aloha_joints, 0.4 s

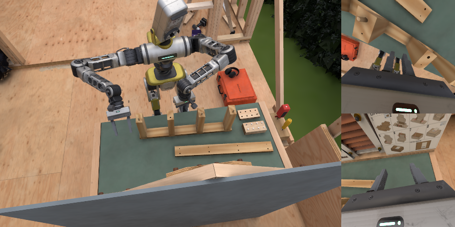R joints 136 70 -123 113 71 -57 49, 534 -330 342, 78 0 -62, 0 -100 0, 62. L joints 117 14 -106 89 116 -82 78, 432 14 256, 1 -1 -100, 14 -99 1, 21. Torso joints 471. Base. Camera 1080 -183 1317, -51 9 -85, 24 97 -4
[2.039, 0.251, -1.844, 1.559, 2.026, -1.435, 1.353, 0.19, 2.379, 1.230, -2.144, 1.980, 1.237, -0.989, 0.860, 0.56, 0.471, 0.000, 0.000, 0.000]

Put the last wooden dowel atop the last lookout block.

[2.067, 0.578, -1.908, 1.955, 1.944, -1.374, 1.361, 0.19, 2.380, 1.229, -2.144, 1.980, 1.238, -0.991, 0.860, 0.56, 0.470, 0.000, 0.000, 0.000]
